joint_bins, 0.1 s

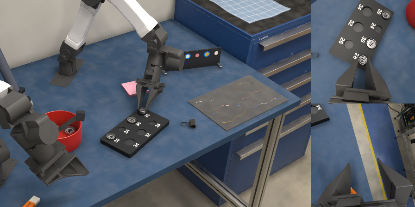R joints -20 -35 139 45 73 113, 324 -305 981, 55 10 -83, 67 -65 36, 75. L joints 9 22 108 47 58 96, 395 118 891, -4 -53 -85, -100 8 0, 23. Camera 686 -1246 1931, -14 79 -59, 97 22 6

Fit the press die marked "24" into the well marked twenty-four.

128 128 128 128 128 128 255 135 125 125 132 133 132 66
